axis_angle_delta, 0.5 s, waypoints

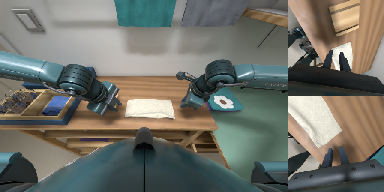R 384 -185 69, 26 10 -96, 89 -42 20, 21. L 358 121 79, 28 -22 -93, 83 -42 35, 22. Base. Head 0 48. Camera 108 0 426, 67 0 -74, 0 -100 0

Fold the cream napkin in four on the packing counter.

right position: 2.1 0.0 0.3; rotation: -0.06 0.39 -0.92 22.9; gripper: 2.6
left position: 0.1 0.4 0.7; rotation: 0.43 -0.05 -0.90 21.0; gripper: 2.4
base: 0.0 0.0 0.0
